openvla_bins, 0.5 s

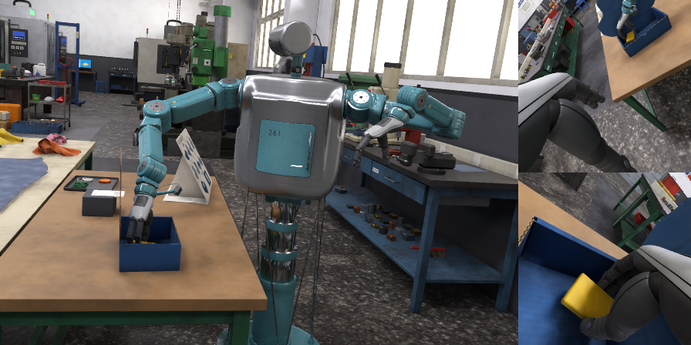R -343 204 1432, -9 98 17, -15 15 -98, 45, tips 16 13 124, 21 73 125, 4 73 125. L 332 -30 1460, -9 98 20, 88 -1 47, 96, tips 15 12 123, 21 -104 125, 4 -106 125. Base. Camera 577, 9 -98 -20

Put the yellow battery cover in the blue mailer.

126 154 133 128 128 127 79 128 128 128 128 128 128 128 128 128 128 128 128 128 128 128 255 128 128 128 128 128 128 128 128 128 128 128 128
